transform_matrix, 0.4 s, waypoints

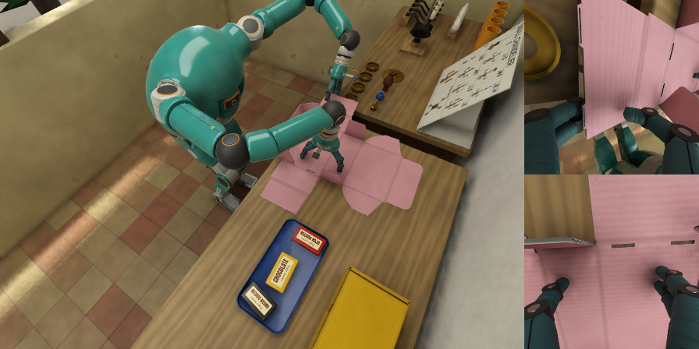R 575 -61 17, 0 0 -100, -100 -1 0, 121, tips 0 -69 145, 12 69 147, -12 69 147. L 469 244 10, 0 -53 -85, 1 -85 53, 26, tips 0 23 130, 12 -20 130, -12 -20 131. Base. Camera 715 -604 785, -32 43 -84, 85 52 -6
right matrix: 0.011 -1.000 -0.003 0.575 -1.000 -0.011 0.005 -0.061 -0.005 0.003 -1.000 0.017; gripper: 0.121; thumb: 0.000 -0.069 0.145; index: 0.012 0.069 0.147; middle: -0.012 0.069 0.147
left matrix: 1.000 0.012 0.005 0.469 0.012 -0.849 -0.529 0.244 -0.002 0.529 -0.849 0.010; gripper: 0.026; thumb: 0.000 0.023 0.130; index: 0.012 -0.020 0.130; middle: -0.012 -0.020 0.131
base: 0.000 0.000 0.000

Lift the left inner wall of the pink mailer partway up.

right matrix: 0.010 -1.000 0.001 0.574 -1.000 -0.010 0.004 -0.062 -0.004 -0.001 -1.000 0.005; gripper: 0.106; thumb: 0.000 -0.065 0.147; index: 0.012 0.064 0.149; middle: -0.012 0.069 0.146
left matrix: 1.000 0.016 -0.002 0.471 0.012 -0.815 -0.579 0.240 -0.011 0.579 -0.815 0.049; gripper: 0.014; thumb: 0.000 0.017 0.130; index: 0.012 -0.012 0.131; middle: -0.012 -0.015 0.130
